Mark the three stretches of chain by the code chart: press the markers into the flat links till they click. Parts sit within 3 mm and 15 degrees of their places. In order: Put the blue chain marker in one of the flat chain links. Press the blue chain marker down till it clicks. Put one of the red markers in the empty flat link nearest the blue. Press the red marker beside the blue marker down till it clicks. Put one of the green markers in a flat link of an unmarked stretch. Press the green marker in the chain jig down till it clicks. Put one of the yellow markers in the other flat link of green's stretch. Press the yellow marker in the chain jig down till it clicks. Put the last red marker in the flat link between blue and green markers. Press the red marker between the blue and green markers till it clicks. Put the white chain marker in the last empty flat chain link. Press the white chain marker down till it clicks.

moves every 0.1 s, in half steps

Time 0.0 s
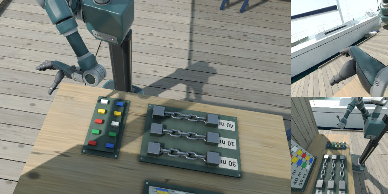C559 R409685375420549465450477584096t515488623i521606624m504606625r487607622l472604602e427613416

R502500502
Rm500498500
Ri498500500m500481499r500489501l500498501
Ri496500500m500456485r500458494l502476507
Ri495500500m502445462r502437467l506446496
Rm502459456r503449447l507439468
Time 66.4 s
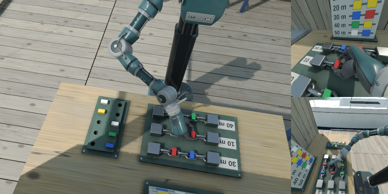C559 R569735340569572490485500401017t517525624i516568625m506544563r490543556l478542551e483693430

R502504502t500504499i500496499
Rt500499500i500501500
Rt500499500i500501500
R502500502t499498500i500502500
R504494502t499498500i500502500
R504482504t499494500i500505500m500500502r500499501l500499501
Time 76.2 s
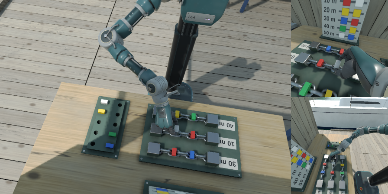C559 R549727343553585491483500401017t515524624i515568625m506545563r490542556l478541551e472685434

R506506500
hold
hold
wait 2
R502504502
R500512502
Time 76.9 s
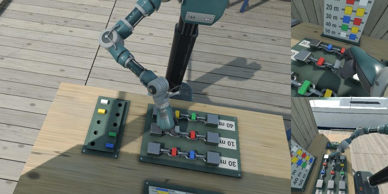C559 R550728343551586493486500401017t515524624i515568625m506545563r490542556l478541551e473685433

R498518502
R500520500
R502518500
R502516502
R502512502
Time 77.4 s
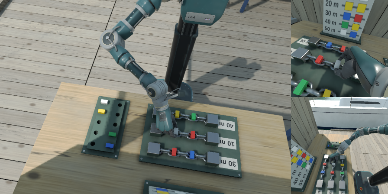C559 R549733343551586493486500401017t515524624i515568625m506545563r490542556l478541551e474687434

R502510502
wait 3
R502500502t500509498i501491498r500501500
R502502502t499500500i500499500r500500499
Rt500499500i500501500r500499500
Rt500499500i500502500r500499500
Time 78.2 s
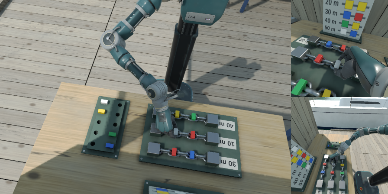C559 R549734343551586493485500401019t515523624i515569625m506545563r490542556l478541551e474687434

R502500502t500498500i500502500
R502494502t500497500i500502500r500501500
R502482504t500495500i500505500m500499504r500499502l500500502
R504472508i500505500m500500506r500499506l500499503
R507474520m500500506r500499505l501497504
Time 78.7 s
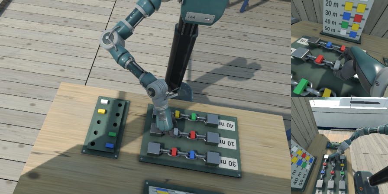C559 R549732343551586493485500401026t515518624i515574625m506544566r490540559l478541553e473686434

R509482530i500502500m500500506l501499505e486492512
R509494532m500499505r500500502e488496514
R507502526r500500502l500500503e492502514
R505514518m500500502r500500502l500500502e498506510
R504520506r500500502
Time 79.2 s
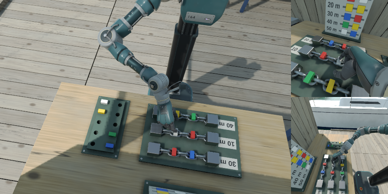C559 R551731350551586493485500401028t515517624i515576625m506543573r490540564l479539559e471686437

R502522502r500500502
R504530504r500500502
R504538504i499501501
R504542506i498502501
Ri498504502
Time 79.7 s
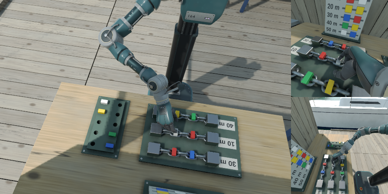C559 R550732349552585489485496401026t515517624i517573624m506544574r490540566l479539559e471688438

R506542508i497505502
R506542506510500502500i497506502
Ri496507502
hold
Ri496508501
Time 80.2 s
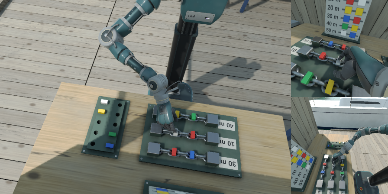C559 R550731349551585488485495401026t515517624i516573626m506544574r490540566l479539559e471688438

R506540506t500498501i496511501
R506524506i495511500
R504504506t500499500i495512500
R502480510508502496500t500498500i495513500
R497456520502508490500t500499500i497511500
